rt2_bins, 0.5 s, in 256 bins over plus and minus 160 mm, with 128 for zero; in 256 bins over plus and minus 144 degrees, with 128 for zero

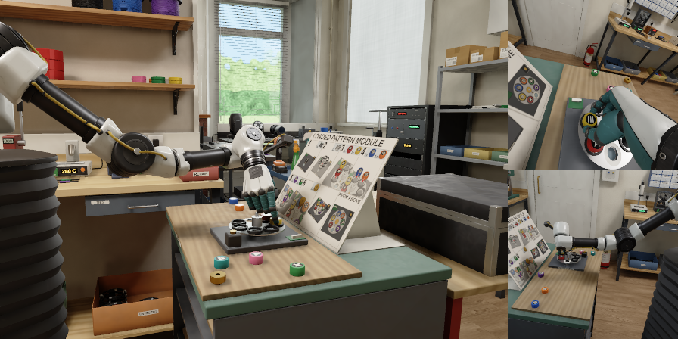R 489 -533 67, 19 -24 -95, -78 -63 0, 14, tips 15 26 124, 16 66 125, 7 45 63, -10 43 56, -22 42 51. Base. Camera -216 -1092 317, 74 66 -14, 67 -74 1

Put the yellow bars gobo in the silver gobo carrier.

0 129 129 128 128 128 128 205 128 121 129 127 136 129 128 128 128 128 128 128 128 128 128 128 128 128
